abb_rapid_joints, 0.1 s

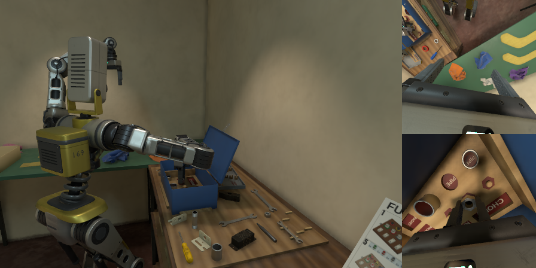R joints 57 66 -67 120 -104 90 -53, 363 -275 50, 0 0 -100, 97 24 0, 29. L joints 165 18 -137 64 -25 115 -150, 360 183 536, 0 0 -100, 0 100 0, 110. Torso joints 397. Base. Camera -601 -870 549, 87 44 -22, 45 -89 2
T_ROB_R: MoveAbsJ [57.3,66.5,-67.0,120.4,-104.4,89.8,-52.9], vmax, fine, tool0;
T_ROB_R: g_MoveTo 29.5;
T_ROB_L: MoveAbsJ [165.4,17.9,-136.7,63.6,-25.5,115.3,-150.3], vmax, fine, tool0;
T_ROB_L: g_MoveTo 110.0;
Set_torso [397.1];
Set_base [0.0,0.0,0.0];

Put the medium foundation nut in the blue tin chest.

T_ROB_R: MoveAbsJ [56.6,66.3,-67.5,120.0,-105.2,89.0,-53.0], vmax, fine, tool0;
T_ROB_R: g_MoveTo 0.0;
